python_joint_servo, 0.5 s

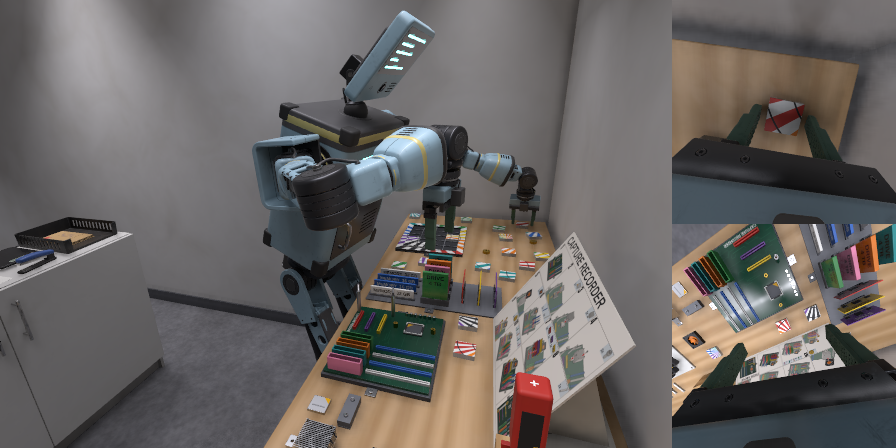R joints 112 45 -81 120 -81 99 -104, 396 -182 277, -1 0 -100, 0 100 0, 110. L joints 75 65 -74 46 76 -68 -99, 439 723 23, -3 23 -97, 99 12 0, 62. Torso joints 469. Base. Camera 665 -960 602, -55 77 -34, 82 56 -6
right.servo_j([1.962, 0.788, -1.408, 2.092, -1.406, 1.736, -1.818])
right.gripper.move(0.110)
left.servo_j([1.316, 1.137, -1.284, 0.803, 1.321, -1.188, -1.735])
left.gripper.move(0.062)
torso.move(0.469)
base.move(0.000, 0.000, 0.000)

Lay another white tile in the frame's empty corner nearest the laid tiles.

left.servo_j([1.322, 1.136, -1.282, 0.801, 1.318, -1.197, -1.729])
left.gripper.move(0.037)
